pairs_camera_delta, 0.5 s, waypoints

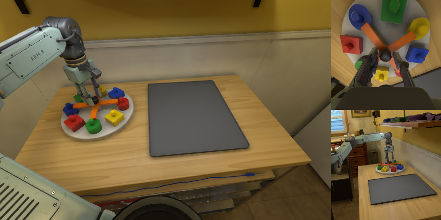R -290 -53 596, 0 70 71, 43 -64 63, 41. Base. Head -7 45. Camera 1347, 0 -70 -71

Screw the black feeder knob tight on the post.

position x=+0 y=+0 z=+0 rotation rx=+0.0 ry=-47.7 rz=-48.2 | base forward=+0 left=+0 turn_left=+0.0
